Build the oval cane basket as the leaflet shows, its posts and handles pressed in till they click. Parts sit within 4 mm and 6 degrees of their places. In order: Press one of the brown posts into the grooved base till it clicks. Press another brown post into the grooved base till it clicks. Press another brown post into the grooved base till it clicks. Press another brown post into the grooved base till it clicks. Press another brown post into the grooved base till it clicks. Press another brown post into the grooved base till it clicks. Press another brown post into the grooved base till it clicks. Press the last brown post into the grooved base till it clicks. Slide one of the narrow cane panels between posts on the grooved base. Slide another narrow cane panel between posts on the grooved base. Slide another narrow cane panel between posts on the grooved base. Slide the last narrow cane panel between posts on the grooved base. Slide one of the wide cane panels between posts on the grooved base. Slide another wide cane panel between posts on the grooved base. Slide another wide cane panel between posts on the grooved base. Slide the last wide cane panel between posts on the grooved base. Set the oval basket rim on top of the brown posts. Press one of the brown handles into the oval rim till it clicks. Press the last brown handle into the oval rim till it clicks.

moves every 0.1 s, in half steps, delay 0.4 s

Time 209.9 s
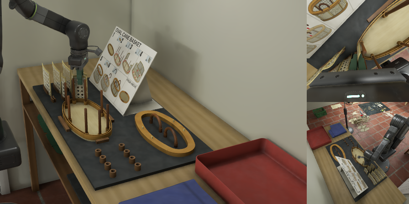C526 R428678659500600500488500401003e366563620

R500502498
hold
hold
R498498500500500500521
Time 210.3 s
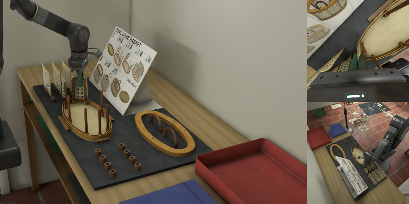C526 R428681659500600500488500401003e368564621

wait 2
R500496500
hold
R500494498
R498472498500508500500
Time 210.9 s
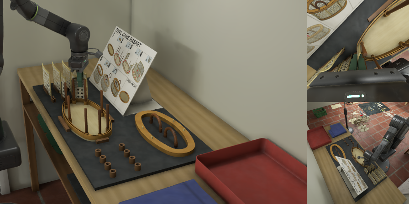C526 R428681659500600500488500401003e368564621

R496446500500522500500
R484424505500548500500
R467414512500572500500
R440438522500582500500
